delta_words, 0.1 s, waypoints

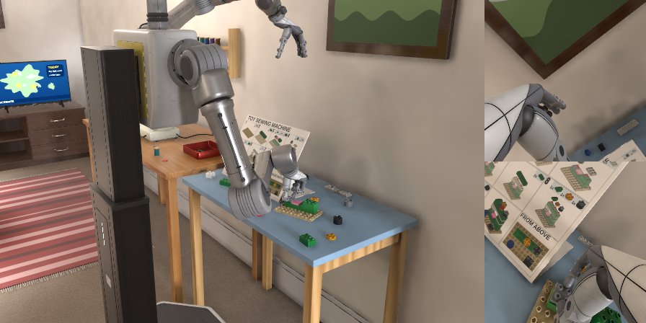R 180 650 1548, -9 99 8, 65 0 76, 14, tips 16 29 123, 18 70 124, 7 49 68, -11 47 60. L 191 132 1747, 0 100 0, -83 0 -56, 104, tips 9 10 133, 25 -112 135, 6 -113 135, -11 -113 131. Base. Camera 687, 0 31 95, 100 1 0

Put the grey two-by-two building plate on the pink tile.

R down 2 tipaway 0 close 14t499508497i501492497m500500500r500500500 L right 0 tipaway 0 B500500500
